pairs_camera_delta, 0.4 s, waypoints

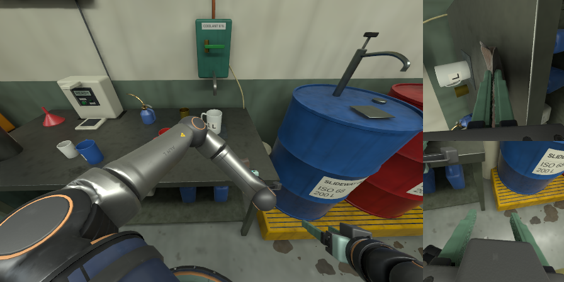R 289 233 379, 15 23 96, 97 15 -18, 54. L 141 124 637, -5 -20 98, 3 98 20, 3. Camera 1395, 0 -77 -64

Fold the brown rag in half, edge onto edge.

R: position x=+0 y=+0 z=+0 | L: position x=+2 y=+24 z=-6 rotation rx=-16.7 ry=+0.6 rz=-0.7 grip=+2
